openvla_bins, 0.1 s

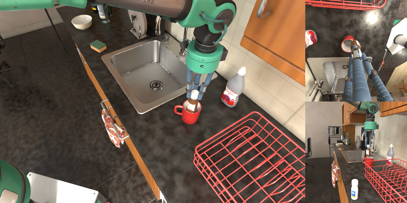R 155 -31 683, 2 63 77, -24 75 -61, 30. Camera 736, -3 -63 -78

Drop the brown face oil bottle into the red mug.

131 123 134 128 128 128 39
